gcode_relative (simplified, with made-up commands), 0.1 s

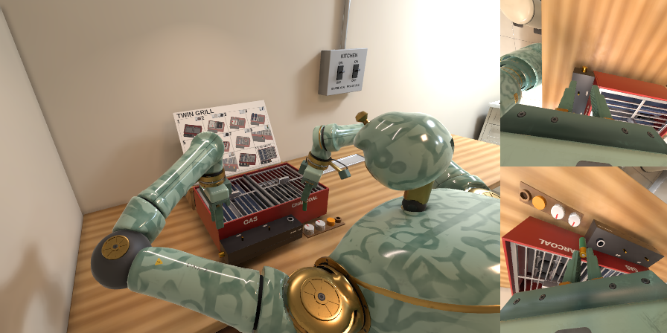R 471 -33 159, 20 15 -97, -61 79 0, 12. L 473 268 178, 0 -1 -100, 100 -1 0, 28. Base. Camera -81 432 606, 81 -40 -43, -46 -89 -4

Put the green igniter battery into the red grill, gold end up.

T1 G91 G1 X0.7 Y15.4 Z4.7 A0.3 B-0.3 C1.8 S0.0
